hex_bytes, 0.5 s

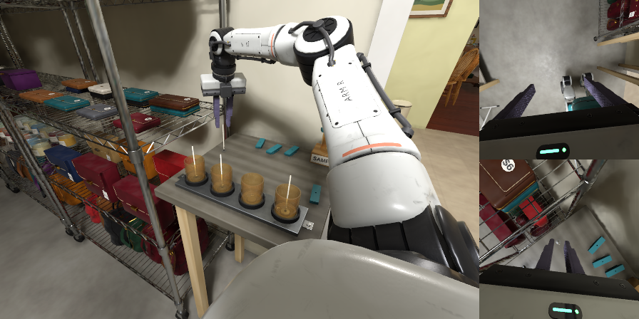R -58 275 700, -7 96 26, 96 0 26, 26. L -378 58 -100, 0 100 0, 49 0 87, 128. Base. Head -61 31. Camera 388, 0 52 86, 100 0 0

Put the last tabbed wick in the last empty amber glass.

7E58068E5800800800E5C800800800800800800000800800800800800
